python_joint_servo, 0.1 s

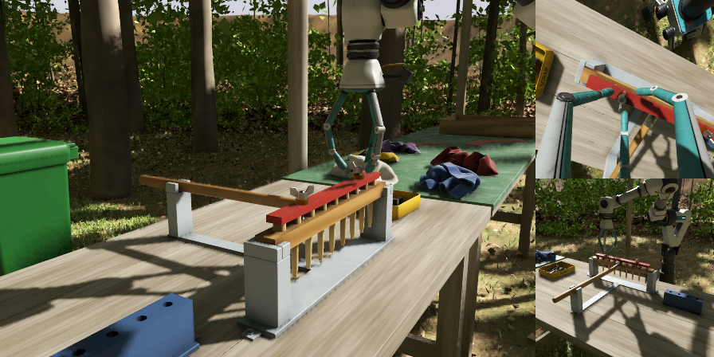R joints 130 10 85 126 61 67 15, 183 -622 194, -1 0 -100, 84 54 -1, 49, tips 0 -30 199, 26 16 199, -28 16 199. Torso joints 316. Base. Camera 636 206 369, -29 -93 -21, -95 30 -1
arm.servo_j([2.277, 0.182, 1.492, 2.198, 1.063, 1.169, 0.265])
arm.gripper.move(0.049)
arm.move_thumb(0.000, -0.030, 0.199)
arm.move_index(0.026, 0.016, 0.199)
arm.move_middle(-0.028, 0.016, 0.199)
torso.move(0.316)
base.move(0.000, 0.000, 0.000)

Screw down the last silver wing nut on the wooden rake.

arm.servo_j([2.269, 0.130, 1.502, 2.242, 1.066, 1.168, 0.275])
arm.move_index(0.026, 0.015, 0.199)
arm.move_middle(-0.027, 0.015, 0.199)
